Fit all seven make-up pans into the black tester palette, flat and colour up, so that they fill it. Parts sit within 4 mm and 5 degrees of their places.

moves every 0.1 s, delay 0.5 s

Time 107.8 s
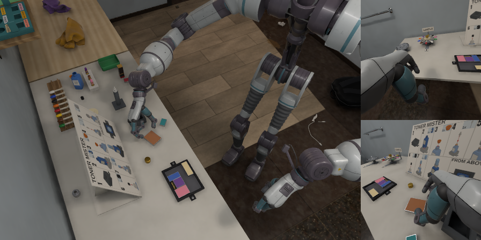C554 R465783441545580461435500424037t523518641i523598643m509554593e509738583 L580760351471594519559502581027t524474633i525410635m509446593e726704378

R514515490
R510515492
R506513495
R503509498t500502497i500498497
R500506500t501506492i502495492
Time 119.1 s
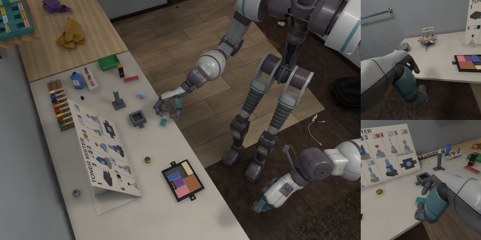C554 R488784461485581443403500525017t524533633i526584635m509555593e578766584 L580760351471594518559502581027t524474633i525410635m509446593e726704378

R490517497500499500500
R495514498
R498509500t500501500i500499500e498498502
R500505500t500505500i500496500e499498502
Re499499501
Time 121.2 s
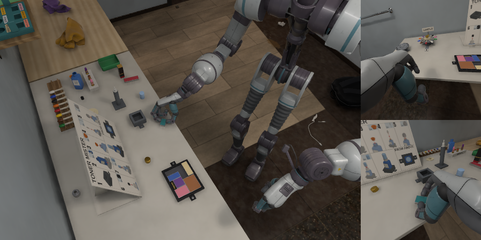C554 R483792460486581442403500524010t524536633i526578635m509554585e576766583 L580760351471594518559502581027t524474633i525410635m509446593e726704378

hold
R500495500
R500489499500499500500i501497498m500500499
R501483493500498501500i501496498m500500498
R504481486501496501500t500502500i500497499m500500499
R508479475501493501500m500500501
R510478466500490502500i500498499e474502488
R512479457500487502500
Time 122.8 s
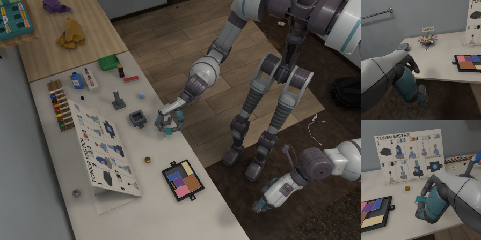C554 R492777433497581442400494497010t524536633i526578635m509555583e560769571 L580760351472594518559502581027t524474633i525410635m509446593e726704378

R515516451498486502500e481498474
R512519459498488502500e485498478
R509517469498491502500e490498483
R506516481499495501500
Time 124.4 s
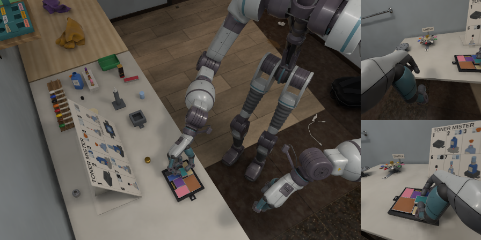C554 R507788389516580442411487457010t524536633i527578635m509555582e543769543 L580760351471594518559502581027t524474633i525410635m509446593e726704378

R500503499
R500502500
R501501501
hold
hold
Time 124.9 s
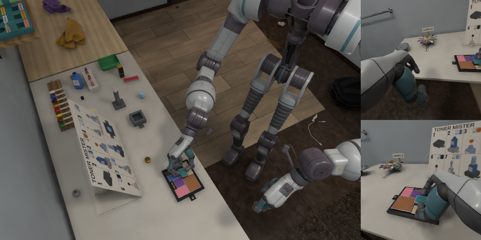C554 R507790390514581443411486457010t524536633i527578635m509555583e544769543 L580760351471594518559502581027t524474633i525410635m509446593e726704378

R500501500501500497500
R500502499503500494500
R499502499504500491500i500497499
R499502498505500491500
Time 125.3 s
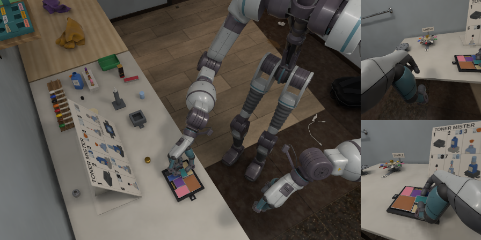C554 R507790390514581443411485457010t525536633i527578635m509555583e544769543 L580760351471594518559502581027t524474633i525410635m509446593e726704378

R499502498504499494500t500503499i501496498m500500499
R500501498502499497500i501496498
R501500498500500499500
R501500498m500500499
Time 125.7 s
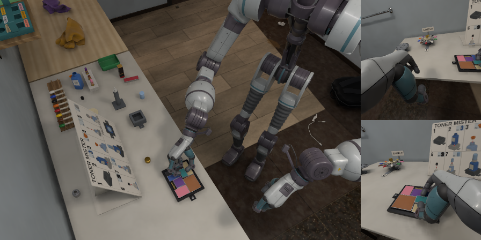C554 R507791390518582445410491457010t525536633i526578635m509555583e543769543 L580760351471594518559502581027t524474633i525410635m509446593e726704378

Rt500504499m500500498
R500501500
Ri500495498
Rm500500499
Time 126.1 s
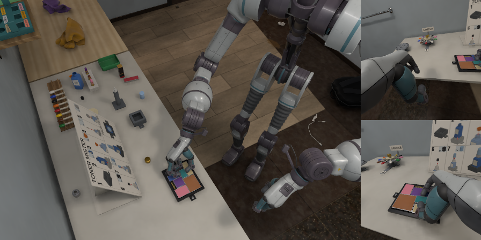C554 R507791389525582449410500456010t525536633i527578635m509555582e539768540 L580760351471594518559502581027t524474633i525410635m509446593e726704378

Rt500505499i501494498
Rt500506499m500501499
Rt500504499i501495498
R500501499t500501499i500498499m500499500
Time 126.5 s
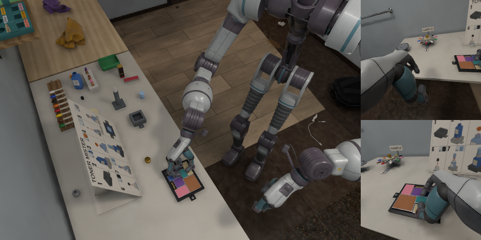C554 R507791389525582448410500457010t525536633i527578635m509555580e540768540 L580760351471594518559502581027t524474633i525410635m509446593e726704378

Rt500499500i500501500m500499501
R501501499t500499500
R501500499t500498500i500502500
R500497499
R500495500t500496501i499503500
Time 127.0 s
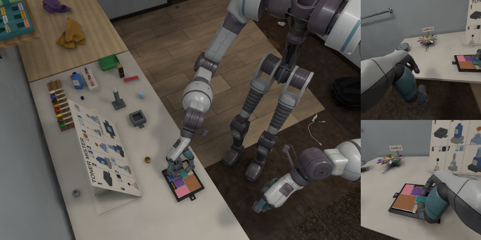C554 R507791389525582448410500457011t525536633i526578635m509556579e540768540 L580760351471594518559502581027t524474633i525410635m509446593e726704378

R500493500i499504500m500500504
R500493500t500499500m500500507
R500494500m500499509
Rm500500507
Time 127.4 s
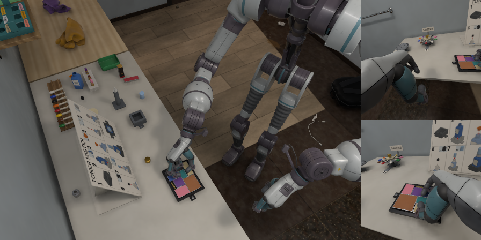C554 R508791389525582449410500457012t525535633i526579635m509555580e540768539 L580760351471594518559502581027t524474633i525410635m509446593e726704378

Rm500500505
hold
R500499500m500500502
R500495500
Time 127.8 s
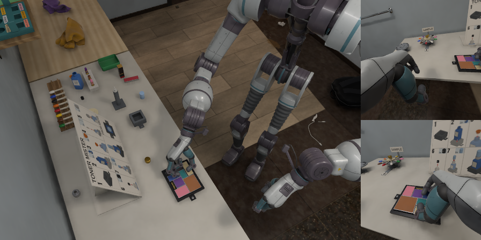C554 R507788389525582448410500457017t525532633i525583635m509555585e540768539 L580760351471594518559502581027t524474633i525410635m509446593e726704378

R499489502e494497501
R496487509500501500500e494497506
R493487518500503500500e497498513
R489488529500508500500e505501520
R485485538500512500500
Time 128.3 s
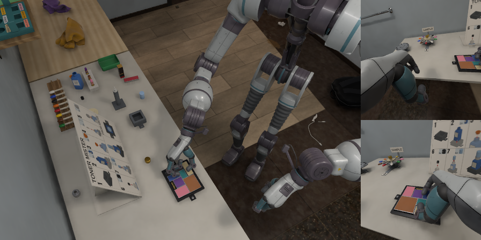C554 R508788389525582448410500457016t525533633i525584636m509554592e540768539 L580760351471594518559502581027t524474633i525410635m509446593e726704378

R483486546500515499500
R481487550500517499500
R480490552500518500500e522503529
R480492552500518500500e521501528
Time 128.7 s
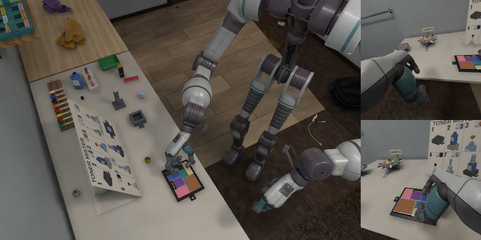C554 R506783392524582448409500458016t525533633i525584636m509554593e538767541 L580760351471594519559502581027t524474633i525410635m509446593e726704378

R479494553500518500500e522500527
R479495553500518500500e523500524
R480497553500518500500e524500523
R480499552501518500500e524500521
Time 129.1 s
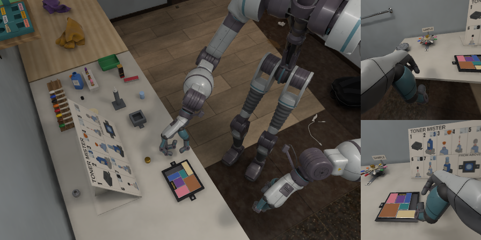C554 R499777409513582444403500477016t525533633i525584636m509554593e544768553 L580760351471594519559502581027t524474633i525410635m509446593e726704378

R480500552501518500500e524499518
R480501552500518500500e524499517
R480502553500518500500e523500515
R480501553500518500500e522500512
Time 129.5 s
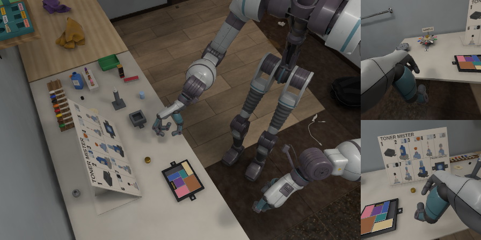C554 R489773430499581441400500502016t525533633i525584636m509554593e553769565 L580760351471594519559502581027t524474633i525410635m509446593e726704378

R480501552501518500500e521499510
R480502551501518500500e519498508
R480502551500518500500e518499506
R480503552500519500500e516500504
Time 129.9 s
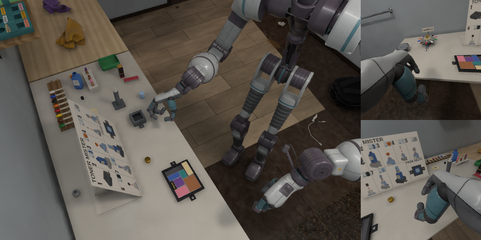C554 R480773452485581443404500526016t525533633i525584636m509554593e562768573 L580760351471594519559502581027t524474633i525410635m509446593e726704378

R480502552501519500500e514501502
R479502552501518500500e512501500
R479503552501518500500e510501499
R479504551500518500500e507501497
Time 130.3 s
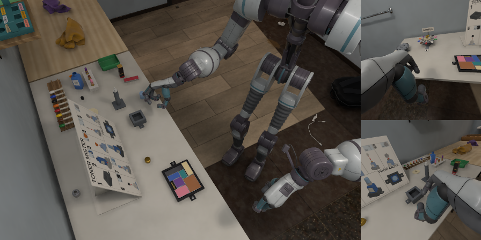C554 R471772473471581448413500549016t525533633i525584636m509554593e571767579 L580760351471594518559502581027t524474633i525410635m509446593e726704378

R480504551500518500500e505502496
R480506551501518500500e503503495
R480507551501519500500e501503493
R480509548501518500500e499502493
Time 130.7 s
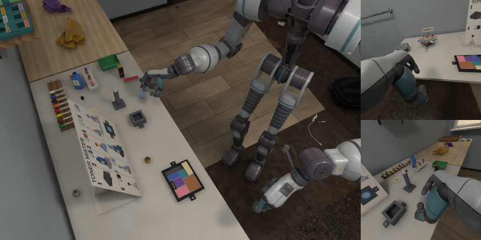C554 R462773494459580457428500569016t525533633i525584636m509554593e576767581 L580760351471594518559502581027t524474633i525410635m509446593e726704378

R484515539501514500500e500502495
R488519528501510500500e502502496
R494518516e504502498
R497513507e504501499
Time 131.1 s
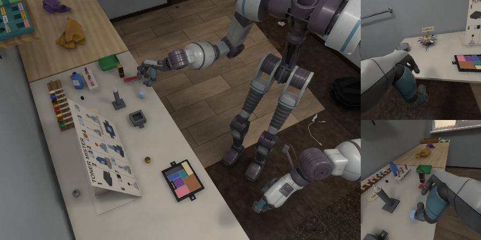C554 R453774515450580468447501585016t525533633i525584636m509554593e579768580 L580760351471594519559502581027t524474633i525410635m509446593e726704378

R500509502e503500500
hold
hold
hold
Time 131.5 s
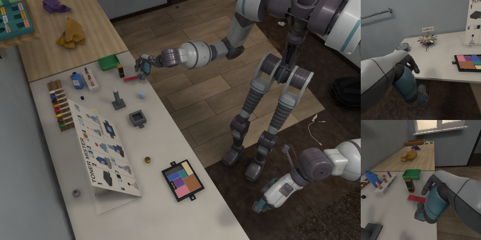C554 R446778531444580478463500593016t525533633i525584636m509554593e579768579 L580760351471594519559502581027t524474633i525410635m509446593e726704378

hold
hold
hold
R488506501
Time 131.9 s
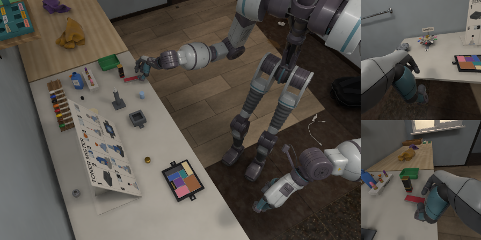C554 R445782534443580480466500594016t525533633i525584636m509554593e580768578 L580760351471594518559502581027t524474633i525410635m509446593e726704378

R476512502499501500500
R474516502e482502494
R480517501e487501497
R489514501e494500498
R495509500500500501500t499501500i500498500e498500498
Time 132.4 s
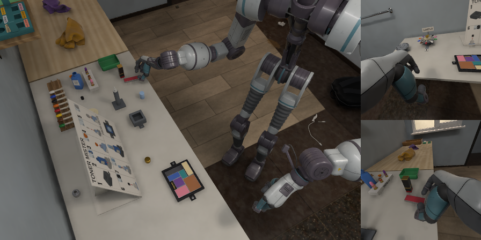C554 R445782534443580480466500594016t525533633i525584636m509554593e580768578 L580760351471594518559502581027t524474633i525410635m509446593e726704378

R499505500t500505500i501495500e501500499
Ri501495500e501500500
R500501500i501495500
Ri501495500
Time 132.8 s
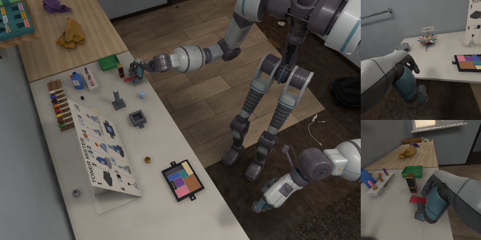C554 R435789534443580480467501594016t525533633i525584636m509554593e574769576 L579760351472594519559502581027t524474633i525410635m509446593e726704378

Rt500498500i500498499
Rt500501499i500497498m500500497
Rt500504498i500496497m500499496
Rm500500496
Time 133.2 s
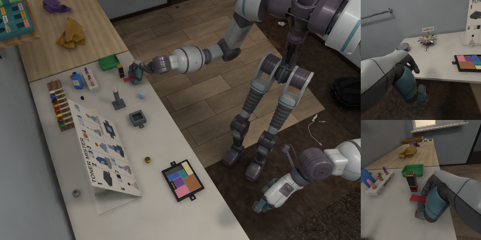C554 R434791534443579480467500594010t525536633i526579636m509554593e574769576 L580760351471594518559502581027t524474633i525410635m509446593e726704378

R500499500t500506498i501494498m500500496
R500494501t500504499i501496499m500500496
R500489500t500502499i501497499m500500496
R502484494i500497499m500500496
R505481487m500501498e494502494
